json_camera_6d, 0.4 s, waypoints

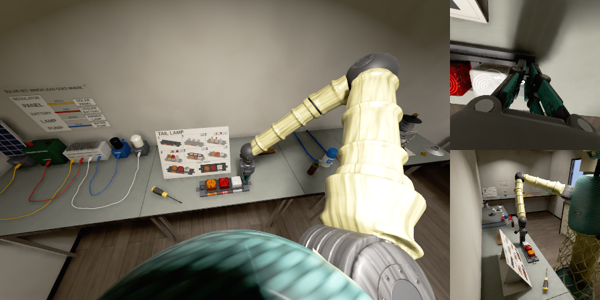R 120 166 900, 1 69 73, 100 0 -1, 9. Base. Head -22 46. Camera 807, 0 -69 -72
{"arm": {"position": [0.120, 0.166, 0.900], "rotation": [0.012, -0.726, 0.687, 1.000, 0.005, -0.013], "gripper": 0.009}, "base": [0.000, 0.000, 0.000], "head": [-0.383, 0.804]}

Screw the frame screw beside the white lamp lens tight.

{"arm": {"position": [0.132, 0.171, 0.896], "rotation": [0.719, -0.504, 0.478, 0.695, 0.520, -0.497], "gripper": 0.006}, "base": [0.000, 0.000, 0.000], "head": [-0.382, 0.804]}
